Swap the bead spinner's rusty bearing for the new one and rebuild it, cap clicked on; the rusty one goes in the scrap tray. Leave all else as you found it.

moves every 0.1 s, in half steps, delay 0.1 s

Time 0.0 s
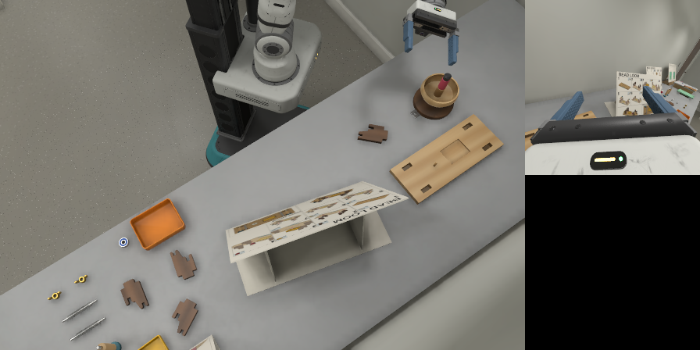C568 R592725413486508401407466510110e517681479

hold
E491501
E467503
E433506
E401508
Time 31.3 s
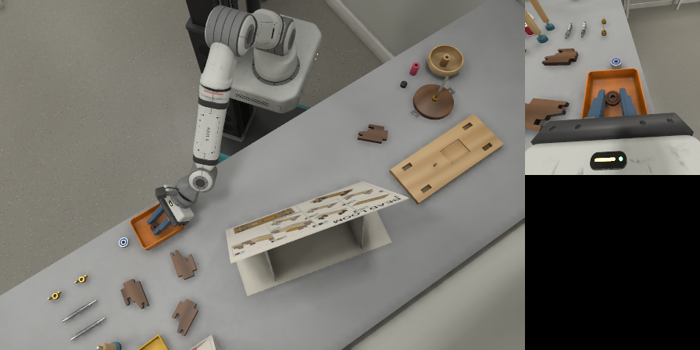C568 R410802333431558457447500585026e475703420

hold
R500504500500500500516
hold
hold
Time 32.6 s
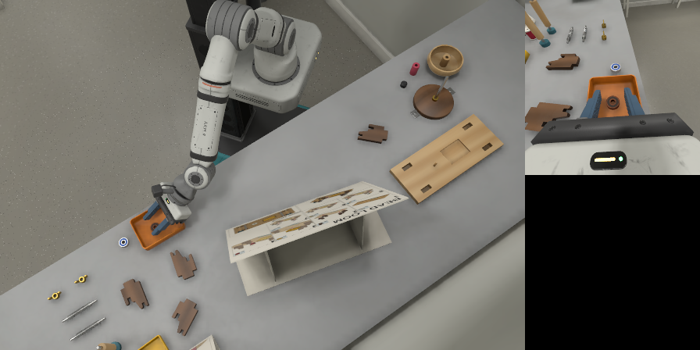C568 R407794333433562459448500585042e475700424

R430492469513502480500
R439506473511500483500
R462506482506500489500
R483500493503500494500
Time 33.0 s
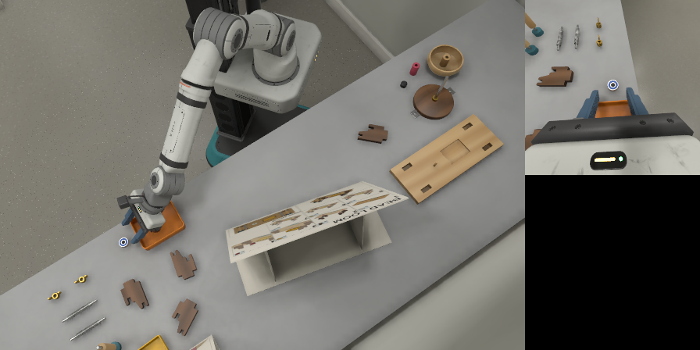C568 R395793327441572464448500586050e467706420

hold
R500500500
hold
R500500500
R494508497
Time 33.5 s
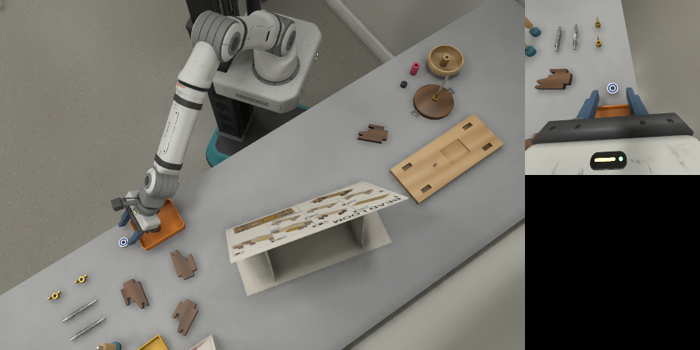C568 R394794327442573464448500586050e467706420

R489516492
R482528487
R476536484
R478532487
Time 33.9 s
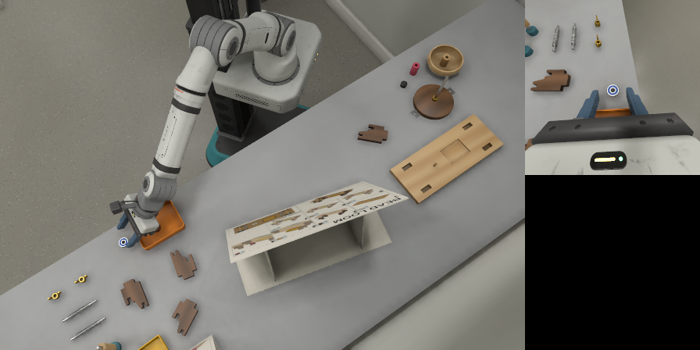C568 R392797325442573465448500586050e465709418

R485520490
R493512495500500500500
R493510495
R494508497
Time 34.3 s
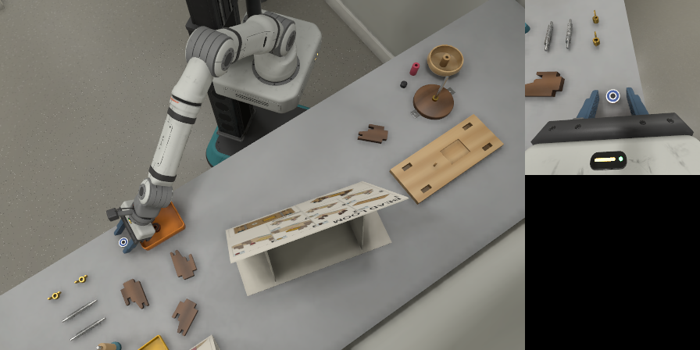C568 R388802323442573465448500586050e462714414

hold
R502500500
R502500500500500500460
R500500500500500500460
R500500500500500500460
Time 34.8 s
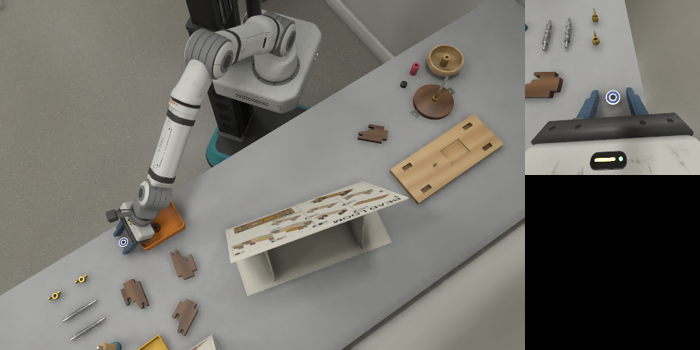C568 R388803323442573465448500586050e461715414

hold
R500500500500500500460
hold
hold
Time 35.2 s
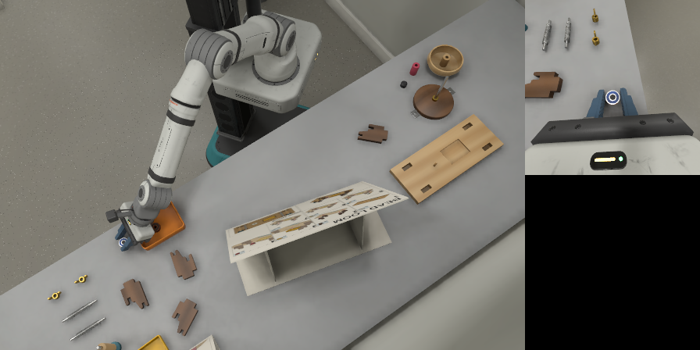C568 R388803323442573465448500586027e461715414

hold
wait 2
R502482500
R504460501
R518436505500496500500
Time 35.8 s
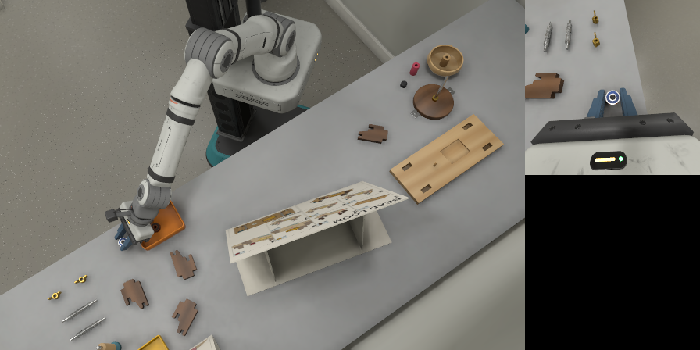C568 R388799323442573465448500586027e462713415

R535426511500490500500
R565434524500484502500
R588452531500480502500
R602466533502478500500
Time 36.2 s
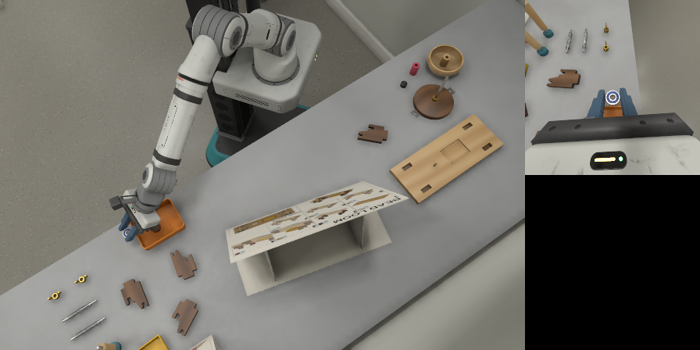C568 R401786327445572458439500580027e471701425

R606474534502478498500
R608480536502480500500
R610482539500480500500
R610484539500478498500
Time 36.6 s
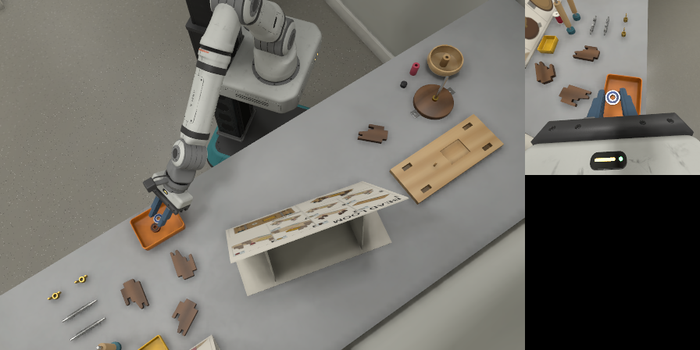C568 R421781334451572452429499571027e479693434

R607486540502478498500
R608488538502480498500
R610488539502480498500
R609488540500478500500
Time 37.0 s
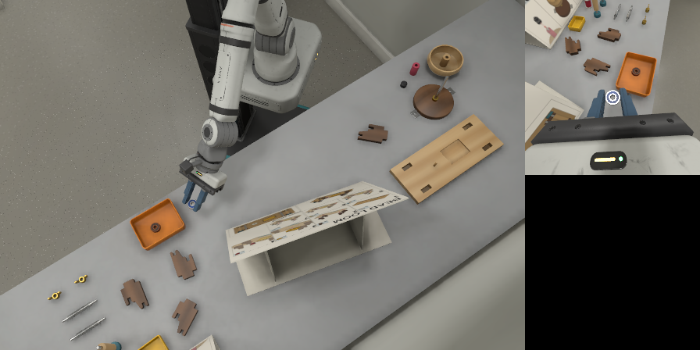C568 R444778342459573445419499559027e489685448

R609490540500478500500
R609490540500478498500
R609490540500478498500
R609490542500478500500
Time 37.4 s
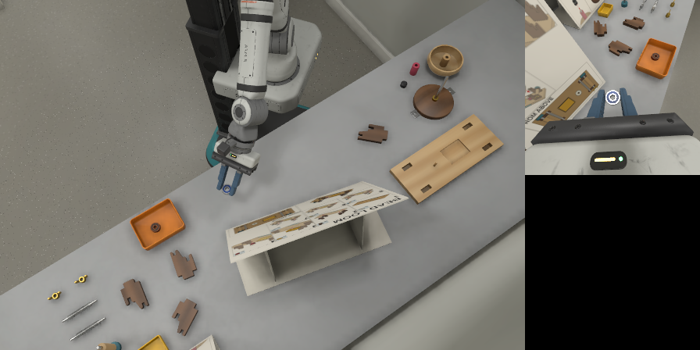C568 R471775352470573438410499543027e497681465

R611492543500478500500
R611492543500478498500
R609490544500478498500
R609490544500476500500
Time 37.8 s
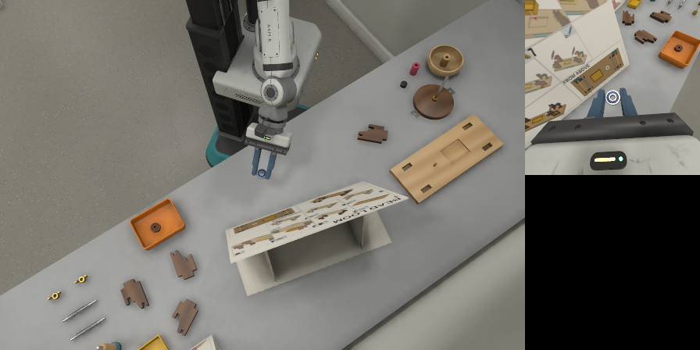C568 R491773361479573435405499530027e499679475

R609490544500476500500
R610490547500476498500
R610490547500476498500
R608490548500476498500
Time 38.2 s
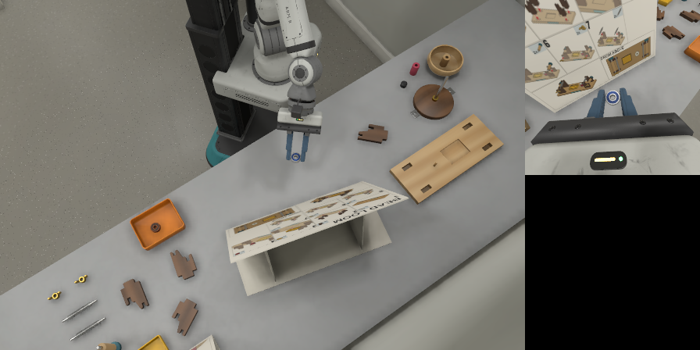C568 R514771371490572432401499513027e498679486

R608490548500474498500
R610488549500474498500
R610486551502476498500
R608486550502474498500
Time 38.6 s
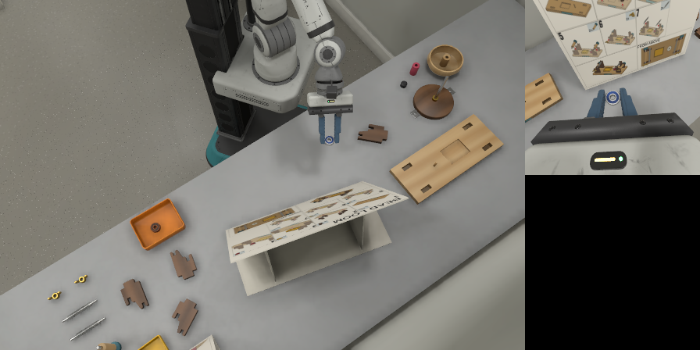C568 R540768383504572431400499493027e492680491

R607486552500474498500
R607486554500474498500
R609486555502474498500
R607486554502476498500
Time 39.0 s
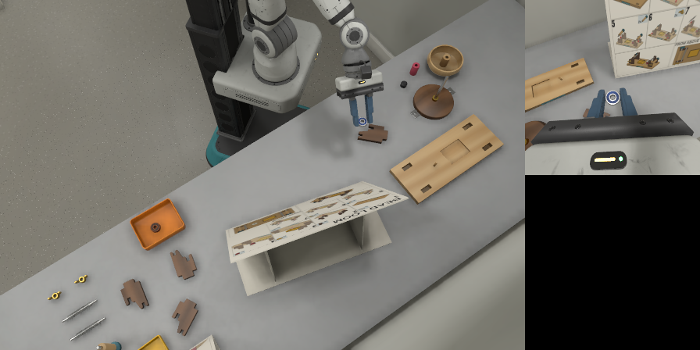C568 R563765395518573434403500474027e490680488

R607486556500476498500
R607486556500474500500
R607486558500474500500
R607490558502474498500
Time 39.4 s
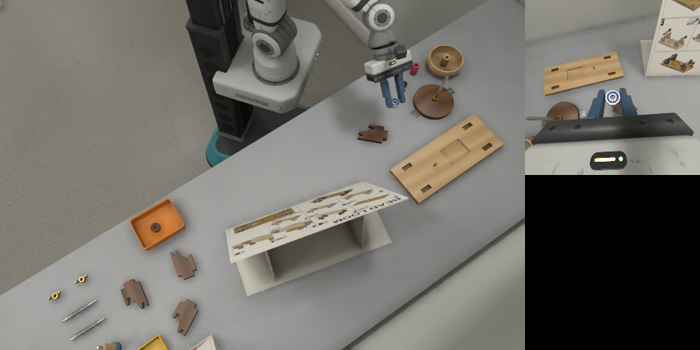C568 R585762407529573438410500457027e494679483

R606492560502474498500
R604494560500474500500
R604498560500474500500
R600506559500474500500
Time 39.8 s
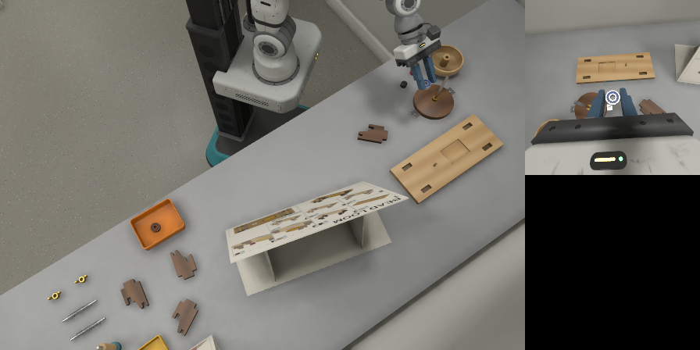C568 R604761418539573444418500443027e500679480

R589516554500474500500
R561524535500482498500
R532528517502490498500
R513518506
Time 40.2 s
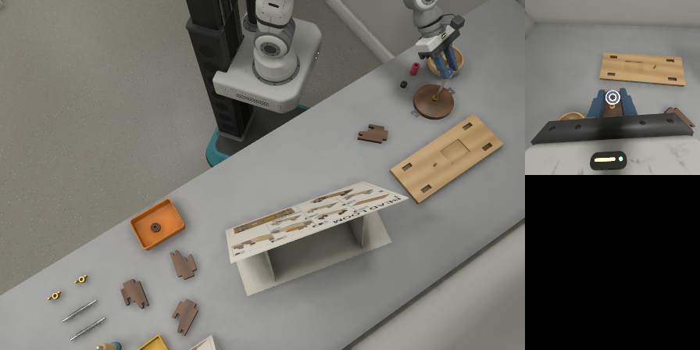C568 R620766428547573451428500431027e512680477

R504506503
hold
hold
R502506498
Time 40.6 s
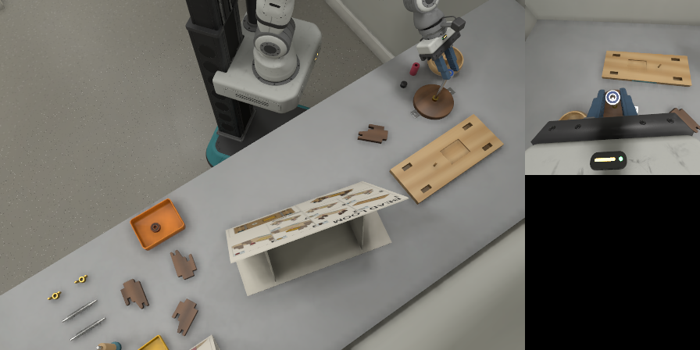C568 R621766428548573451428500431027e513680477

R502514500
R502518500
R500518500
R498528500
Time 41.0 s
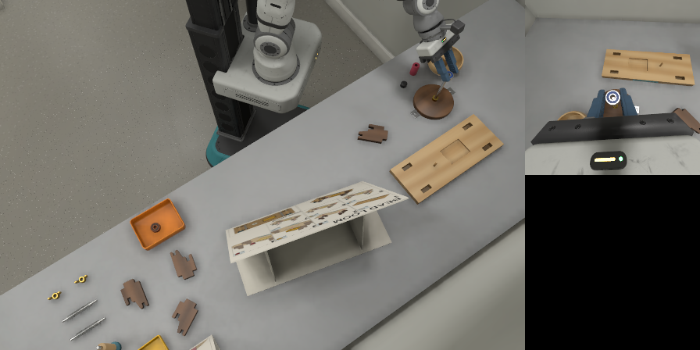C568 R621769428548573451428500431027e514681477

R500542500
R502558500
R500572500
R502578500
